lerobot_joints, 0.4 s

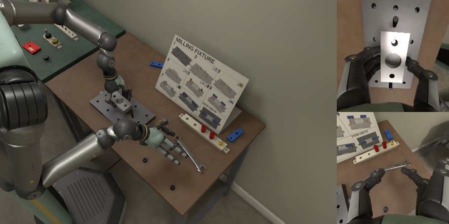R joints -23 3 4 131 15 -59 84, 481 -339 171, 73 -22 -65, -23 -97 7, 37, tips 0 -28 145, 23 99 132, 0 27 147, -23 99 132. L joints 57 25 -82 103 -78 -30 172, 418 21 82, 4 -18 -98, -98 -21 0, 50, tips 0 35 145, 23 -33 146, 0 -33 147, -23 -33 146. Torso joints 935. Base. Camera 138 -819 1158, 33 49 -81, 83 -55 0
{"right_j1.pos": -23.2, "right_j2.pos": 2.8, "right_j3.pos": 4.4, "right_j4.pos": 131.3, "right_j5.pos": 15.2, "right_j6.pos": -59.0, "right_j7.pos": 84.1, "right_grip.pos": 29, "right_thumb_x.pos": 0.0, "right_thumb_y.pos": -27.9, "right_thumb_z.pos": 145.2, "right_index_x.pos": 23.0, "right_index_y.pos": 99.3, "right_index_z.pos": 132.1, "right_middle_x.pos": 0.0, "right_middle_y.pos": 26.6, "right_middle_z.pos": 146.9, "right_ring_x.pos": -23.0, "right_ring_y.pos": 99.5, "right_ring_z.pos": 132.0, "left_j1.pos": 56.7, "left_j2.pos": 24.8, "left_j3.pos": -82.2, "left_j4.pos": 103.2, "left_j5.pos": -78.0, "left_j6.pos": -30.3, "left_j7.pos": 172.3, "left_grip.pos": 40, "left_thumb_x.pos": 0.0, "left_thumb_y.pos": 35.0, "left_thumb_z.pos": 144.7, "left_index_x.pos": 23.0, "left_index_y.pos": -32.8, "left_index_z.pos": 146.5, "left_middle_x.pos": 0.0, "left_middle_y.pos": -32.6, "left_middle_z.pos": 146.7, "left_ring_x.pos": -23.0, "left_ring_y.pos": -32.6, "left_ring_z.pos": 146.4, "t1.pos": 935.0, "forward.pos": 0.0, "left.pos": 0.0, "turn_left.pos": 0.0}

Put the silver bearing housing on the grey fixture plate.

{"right_j1.pos": -23.3, "right_j2.pos": 2.7, "right_j3.pos": 4.4, "right_j4.pos": 131.3, "right_j5.pos": 15.1, "right_j6.pos": -59.0, "right_j7.pos": 84.1, "right_grip.pos": 29, "right_thumb_x.pos": 0.0, "right_thumb_y.pos": -28.2, "right_thumb_z.pos": 144.7, "right_index_x.pos": 23.0, "right_index_y.pos": 103.2, "right_index_z.pos": 128.3, "right_middle_x.pos": 0.0, "right_middle_y.pos": 26.9, "right_middle_z.pos": 146.9, "right_ring_x.pos": -23.0, "right_ring_y.pos": 103.2, "right_ring_z.pos": 128.2, "left_j1.pos": 56.0, "left_j2.pos": 25.2, "left_j3.pos": -82.3, "left_j4.pos": 102.8, "left_j5.pos": -76.7, "left_j6.pos": -31.0, "left_j7.pos": 170.9, "left_grip.pos": 28, "left_thumb_x.pos": 0.0, "left_thumb_y.pos": 7.7, "left_thumb_z.pos": 136.2, "left_index_x.pos": 23.0, "left_index_y.pos": -17.9, "left_index_z.pos": 143.5, "left_middle_x.pos": 0.0, "left_middle_y.pos": -16.8, "left_middle_z.pos": 142.8, "left_ring_x.pos": -23.0, "left_ring_y.pos": -17.7, "left_ring_z.pos": 143.4, "t1.pos": 935.2, "forward.pos": 0.0, "left.pos": -0.1, "turn_left.pos": 0.0}
